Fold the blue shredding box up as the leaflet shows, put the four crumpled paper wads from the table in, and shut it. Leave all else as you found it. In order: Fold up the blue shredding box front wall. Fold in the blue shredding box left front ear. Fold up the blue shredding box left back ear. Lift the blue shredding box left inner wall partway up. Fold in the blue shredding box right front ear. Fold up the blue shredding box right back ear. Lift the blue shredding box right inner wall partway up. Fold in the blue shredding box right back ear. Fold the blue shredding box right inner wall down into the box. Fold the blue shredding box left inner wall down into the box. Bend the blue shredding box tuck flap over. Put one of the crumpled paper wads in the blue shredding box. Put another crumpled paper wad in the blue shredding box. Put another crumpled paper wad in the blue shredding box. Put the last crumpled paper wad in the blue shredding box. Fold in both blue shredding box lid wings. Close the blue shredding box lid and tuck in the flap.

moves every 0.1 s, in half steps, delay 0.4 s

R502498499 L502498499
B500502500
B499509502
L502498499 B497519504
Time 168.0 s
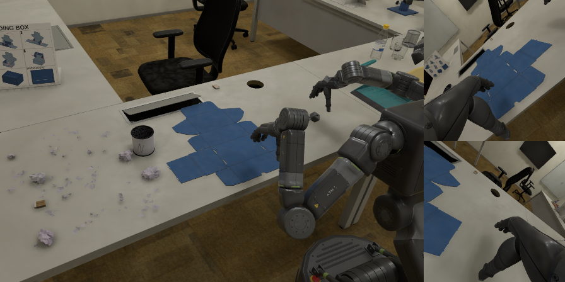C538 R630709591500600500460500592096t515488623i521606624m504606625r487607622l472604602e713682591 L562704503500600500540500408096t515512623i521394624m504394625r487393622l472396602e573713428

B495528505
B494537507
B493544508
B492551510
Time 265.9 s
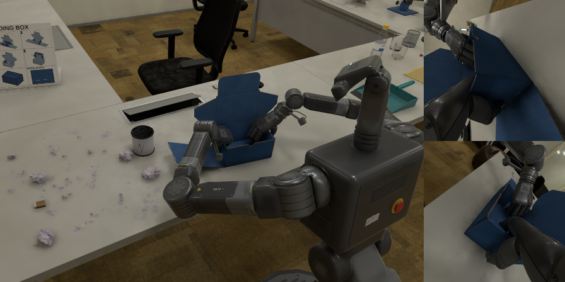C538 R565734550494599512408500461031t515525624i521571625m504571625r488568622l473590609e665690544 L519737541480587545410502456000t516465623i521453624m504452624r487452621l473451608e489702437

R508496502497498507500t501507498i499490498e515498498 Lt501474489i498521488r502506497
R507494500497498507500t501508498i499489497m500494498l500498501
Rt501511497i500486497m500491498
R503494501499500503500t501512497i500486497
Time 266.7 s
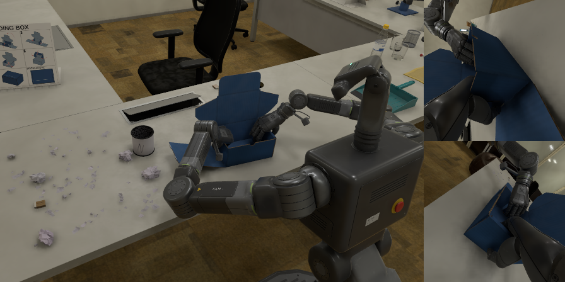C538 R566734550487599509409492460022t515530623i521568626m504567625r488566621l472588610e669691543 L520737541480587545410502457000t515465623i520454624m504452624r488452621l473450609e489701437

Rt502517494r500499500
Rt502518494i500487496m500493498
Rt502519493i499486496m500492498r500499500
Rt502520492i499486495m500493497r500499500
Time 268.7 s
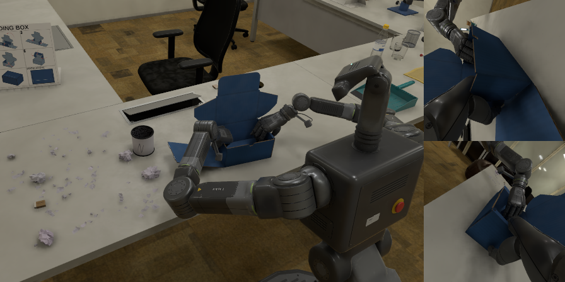C538 R566735550479598506410483460005t516537623i521557625m504557624r488562621l473587610e672694541 L519737541479587545410502456000t515465623i521454624m504452623r487452621l473451609e489701437

Rr500497499
Rt504529485
Lt503473488i498520488m500505497
hold
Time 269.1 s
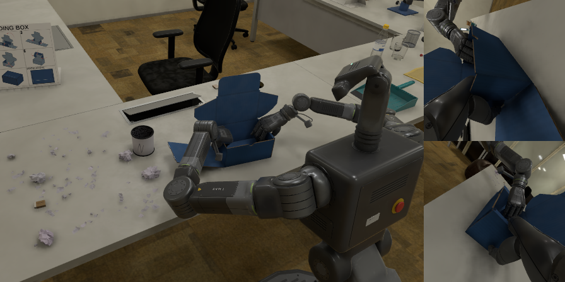C538 R567735551478597506410483460003t516538622i523557625m505557624r488558620l473585610e672694541 L519738541479587545410502456000t515465623i521454624m504452623r487452621l473451609e489701437

hold
R499502498
R502498499500500500500
R502502499
R499512498
R501520497
R501524497
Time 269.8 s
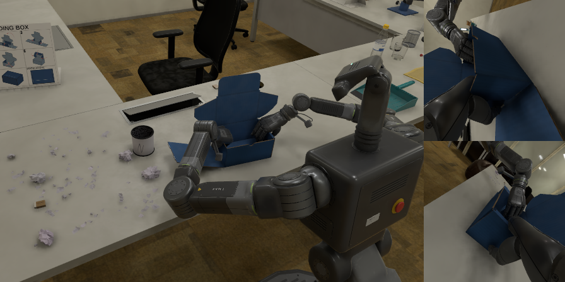C538 R567735550479598506410483460003t515539622i518557624m505557624r488558620l473585610e672694541 L519738541479587545410501456000t515465623i520454624m503452623r487452621l473451609e489701437

R502526499
hold
R502526499
hold
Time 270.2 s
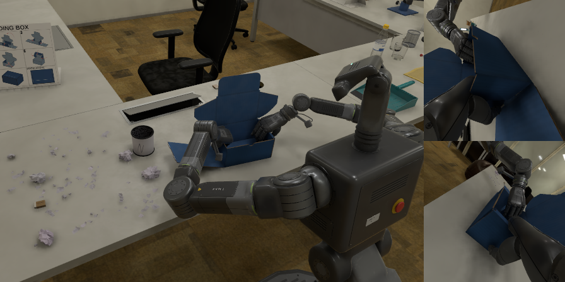C538 R567735550478597506410482460003t515539622i518557624m505557624r488558620l473585610e672695541 L519738541479587545410501456000t515465623i520454624m503452623r487453620l473451608e489701437

Rt504527487m500491497l500502499 Li498521488m501504498
R502528499t502513495i501492497m500496498r500499500l500501500
R502530499t500499500i500501500m501500500r500501500
R502532499m500501500
R502534499r500501500
Rt500501500
hold
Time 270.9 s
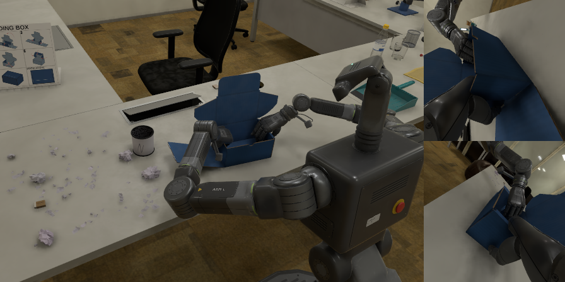C538 R567735550478597506410482460003t515538622i518557624m504557624r488558620l473584611e672695541 L519737541479587545410501456000t515465623i521454624m504452624r487453620l473451608e489701437

hold
R503534498t500498499i499504500m500504500r500504500l500504499
R503536498
hold
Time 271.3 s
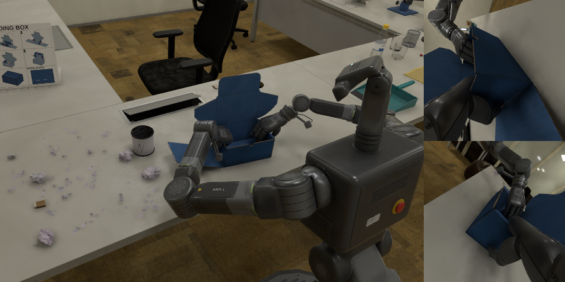C538 R566735550477597506410481461007t515535622i518558625m504558624r488559620l473586610e672695541 L519738541479587545410501456000t515465623i521454624m504452624r487452621l473451608e489702437

R504536500t501499500l501500500
Ri500501500r500501500l501498501
Rl501496501
Rt500500501i501502500m500502500r500501500l500497501
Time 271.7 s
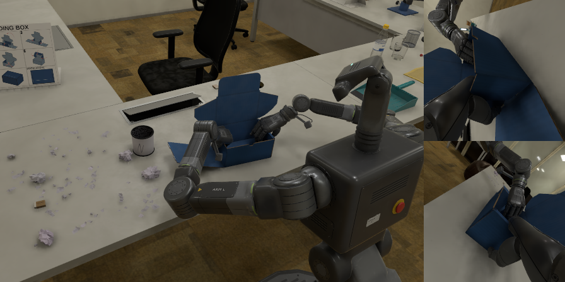C538 R566735550477597505410481461012t515533622i517561624m504561624r488562620l472589609e672695541 L519738541479587545410501456000t515465623i521454624m504452624r487453620l474451608e489702437

Rt500498502i501503501m500503501r500502501l500499500
R506534499t500496502i503500501m500499501r500500501l499501499 Lt501479492i498516491m501503498r501503499
R506524499t500500502i503497501m500496501r500497501l500500499 L500500500t500493498i499506497m500501499r500501500
R507516500t500502501i502495500l499502499 L500496500t500501500i500499500m500499500r500499500
